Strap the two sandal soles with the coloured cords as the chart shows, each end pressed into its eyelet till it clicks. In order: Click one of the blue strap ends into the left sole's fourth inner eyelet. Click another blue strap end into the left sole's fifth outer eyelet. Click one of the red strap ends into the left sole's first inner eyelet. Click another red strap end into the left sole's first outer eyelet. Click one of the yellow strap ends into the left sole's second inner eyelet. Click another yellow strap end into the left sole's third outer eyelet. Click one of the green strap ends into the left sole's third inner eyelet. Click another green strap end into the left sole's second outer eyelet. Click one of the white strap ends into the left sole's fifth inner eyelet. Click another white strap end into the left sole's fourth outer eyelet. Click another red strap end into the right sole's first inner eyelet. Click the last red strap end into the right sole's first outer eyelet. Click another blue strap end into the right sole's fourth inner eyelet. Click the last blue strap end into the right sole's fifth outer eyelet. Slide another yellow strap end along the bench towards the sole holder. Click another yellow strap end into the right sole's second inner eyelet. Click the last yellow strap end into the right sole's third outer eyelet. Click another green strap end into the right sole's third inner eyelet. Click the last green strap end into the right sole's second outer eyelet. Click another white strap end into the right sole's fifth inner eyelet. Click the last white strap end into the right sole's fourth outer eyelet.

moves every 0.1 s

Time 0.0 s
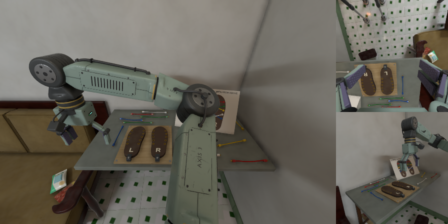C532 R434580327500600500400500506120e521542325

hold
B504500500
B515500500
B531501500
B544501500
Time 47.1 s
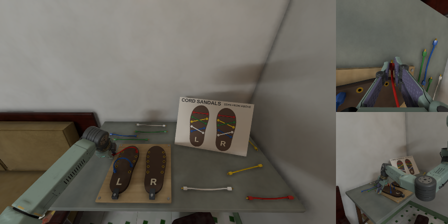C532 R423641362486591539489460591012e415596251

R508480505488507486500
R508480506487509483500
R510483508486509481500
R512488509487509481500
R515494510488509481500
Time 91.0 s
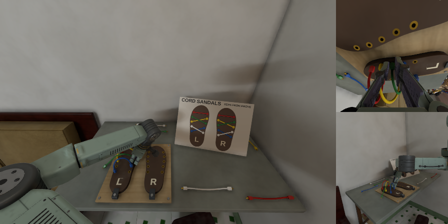C532 R459637353460591513472501404015e421570281

hold
hold
R502497499
R506494498
R511488496
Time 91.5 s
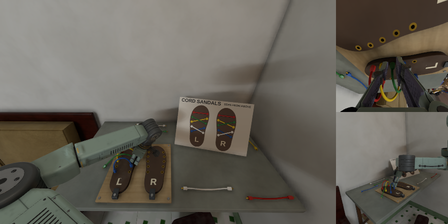C532 R461636353460591513472502404020e422569281

R515483495500498499503
R512481495504489497500e505480502
R506481496509479496500e503479497
R499482498512472494500e499491493
R495486499513469493500
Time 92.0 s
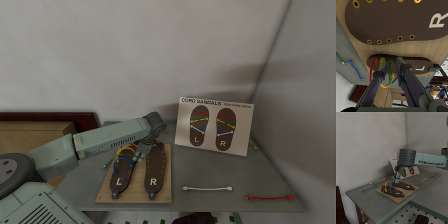C532 R465627351461591513493511401023e423562281

R492487500514468493500
R492486500514468493500
R492486499513467492500
R491489499512468492500e497494488
R489492500513468493500e498486485
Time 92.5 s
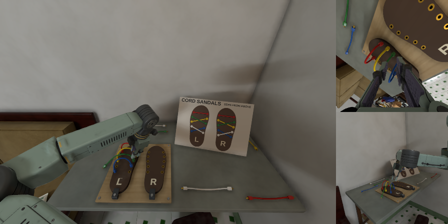C532 R461619350466593515558533425023e421562275

R487495499512468493500
R485497499512468492500
R484499499512467492500
R484500499511467493500
R484500499511467492500
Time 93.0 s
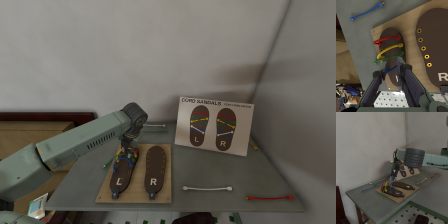C532 R454617350469594516591534475023e418562267

R484500499511467492500
R484500499510467492500
R484500499510468492500
R484501498510466492500
R484500498510466492500
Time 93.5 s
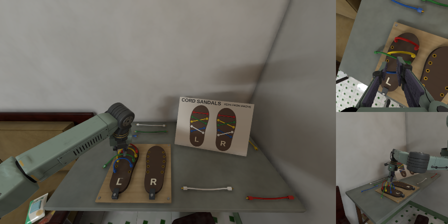C532 R444618349474595517588516545023e416566260

R484500499509467492500
R484500499509467492500e497511491
R484500499509466492500
R483500498509466492500
R484500499508468492500
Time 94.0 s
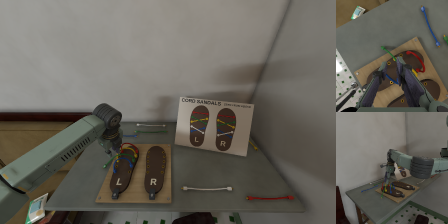C532 R436618348477596518550496587023e414571254

R485501499508467491500
R485503499507466491500
R486505499507466491500
R487508499507466492500
R487510499507466492500
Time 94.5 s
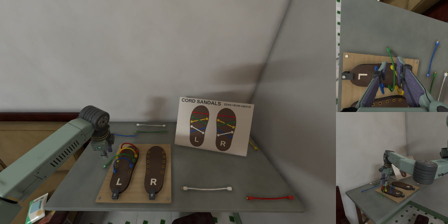C532 R427620348482597519481478596023e414576251

R489512499507468492500
R492515500505476493500
R493516501503485496500
R495515501501493498500
R498511501
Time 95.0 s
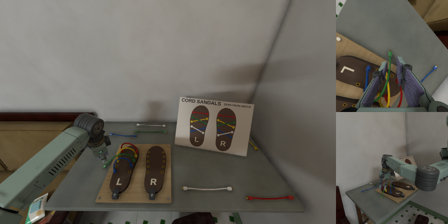C532 R423628348484597520444475579023e413583248

R500506501
hold
hold
hold
R498506499500500501500
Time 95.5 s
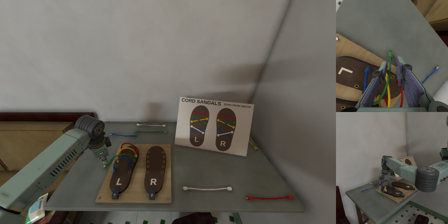C532 R423629348484597520444475579023e413584249

R495514499499500502500
R493521500499500503500
R492524500499500503500
R493522500
R494517501
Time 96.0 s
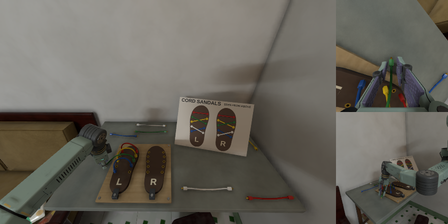C532 R419640348481596518445474579023e414587248

R495511501
R497507500
hold
hold
R500499500500500500477
hold
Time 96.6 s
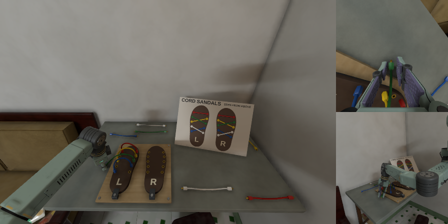C532 R418643348481596518445474579023e414589248

R500500500
hold
hold
hold
hold
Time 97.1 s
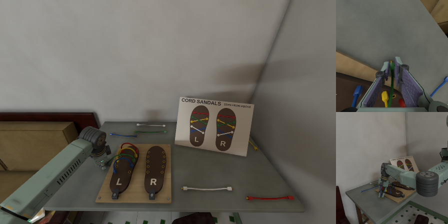C532 R418643348481596518445474579012e414589248

hold
hold
hold
R502496500
R504490501
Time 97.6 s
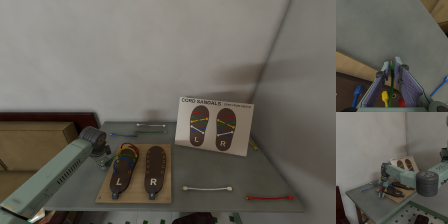C532 R418642348481596518445474579012e414589248

R506480503498505497500
R507473505494512494500e500487513
R507468507492517492500e501487519
R508465510492520490500
R509467514492522489500
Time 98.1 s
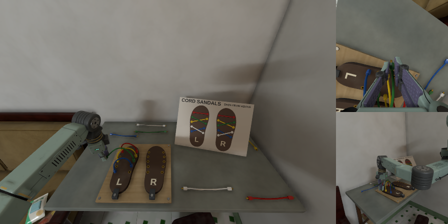C532 R422627351495599511463488592012e414582256

R510475517493522489500
R511486522495523488500
R513498524496523487500e509497536
R514512519497522486500e509500529
R514521510498520487500
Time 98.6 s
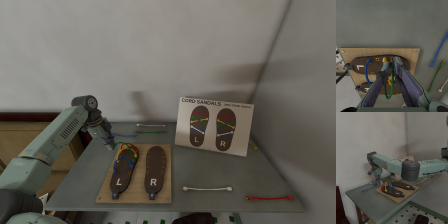C532 R428622362522598498504502600012e418579274

R513525503500517489500
R512524499500513491500
R508518498
R504511499500502499500
R502505499
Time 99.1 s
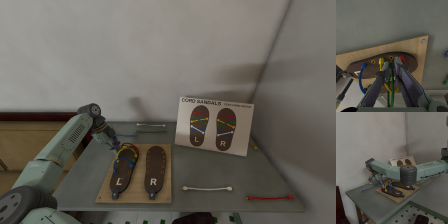C532 R433633362533594492523500597012e419586278

hold
hold
hold
R500501500502500499500
R500503499505500499500
R500505498505500499500
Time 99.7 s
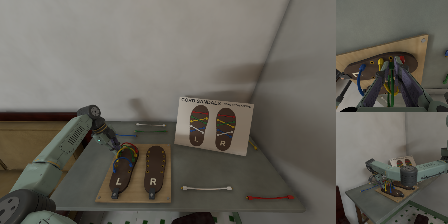C532 R434634362534594495523497597012e419587275

R500504499
R500504500
R500505500
R499504500
R498503501
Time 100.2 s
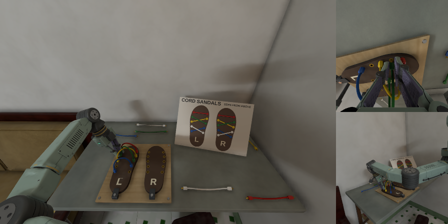C532 R434636362534594497523494597012e418589274

R496503501
R495503501
R494503502
R494503502
R495503502
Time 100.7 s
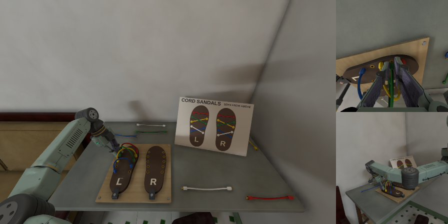C532 R432636362535594497524495597012e418589275

R495503502
R496503502
R497504502
R499505501
R500506501
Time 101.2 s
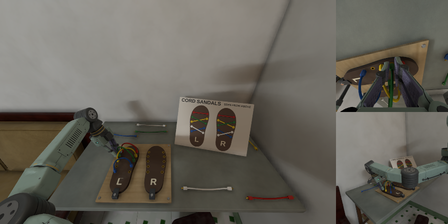C532 R431636362535594497524495597012e418589275

R501507501
R501508501
R501509501
R501510501
hold
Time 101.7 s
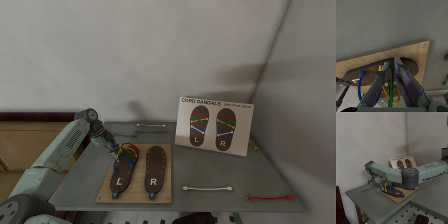C532 R431637363535594497523494597012e418590275

hold
hold
R500504501
R500501501
R500499501
R500497502501500500510
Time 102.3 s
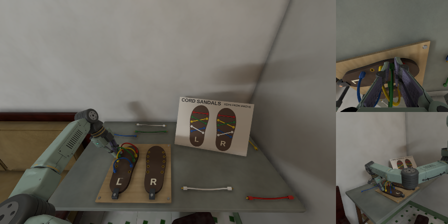C532 R431637362534594497523495597012e419589275

R500497502501500500508
hold
R500500500
hold
R497497500
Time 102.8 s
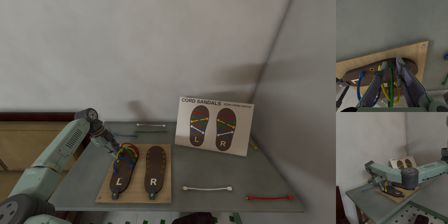C532 R431637363534594497523494597020e419589275

R494493501
R489485502
R486477503501502500503
R488469504505511502500
R494466505509522504500
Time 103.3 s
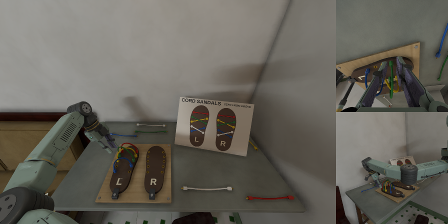C532 R425627364533594498530491595023e419583277

R505471510511529505500
R515480517511533506500
R524490525511534506500
R529496529510533506500
R531499531510533507500
